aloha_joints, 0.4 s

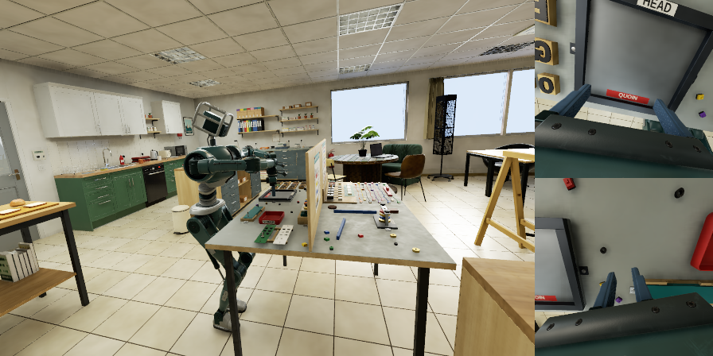R joints 89 -3 -96 86 -90 84 -105, 381 107 92, 0 0 -100, 26 -97 0, 28. L joints 60 95 -66 130 -92 84 -144, 302 383 107, 0 0 -100, 2 -100 0, 110. Torso joints 412. Base. Camera 803 -1368 492, -29 94 -19, 96 28 -7
[1.047, 1.656, -1.156, 2.263, -1.610, 1.460, -2.507, 1.00, 1.560, -0.060, -1.679, 1.502, -1.577, 1.464, -1.836, 0.25, 0.412, 0.000, 0.000, 0.000]

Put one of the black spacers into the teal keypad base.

[1.048, 1.655, -1.155, 2.265, -1.609, 1.463, -2.505, 1.00, 1.560, -0.057, -1.678, 1.506, -1.577, 1.464, -1.835, 0.25, 0.412, 0.021, 0.045, 0.005]
